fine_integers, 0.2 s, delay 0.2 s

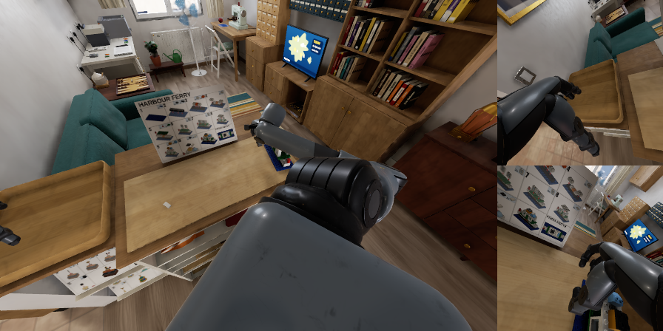R 370 -575 136, 4 3 -100, 68 -73 0, 26, tips 17 17 108, 27 75 109, 6 44 74, -13 40 67. L 597 107 312, 0 0 -100, -100 0 0, 96, tips 17 13 122, 29 -106 123, 6 -107 125, -18 -107 121. Base. Head -58 51. Camera 91 -65 658, 34 -53 -78, -85 -53 0
37043,-57495,13622,-29074,-11444,-797,2585,1718,1710,10762,2656,7527,10937,560,4362,7444,-1313,4044,6650,59688,10734,31195,-22225,22201,14,9600,1686,1262,12196,2906,-10596,12349,560,-10688,12460,-1799,-10703,12099,0,0,0,-10074,8874

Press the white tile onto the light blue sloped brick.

43959,-50257,11924,-28253,-13311,-716,2592,1725,1687,10761,2690,7529,10933,560,4423,7443,-1330,4042,6661,59658,10761,31187,-22230,22210,11,9600,1685,1262,12196,2906,-10596,12349,560,-10688,12460,-1799,-10704,12098,-4,0,-4,-10071,8876
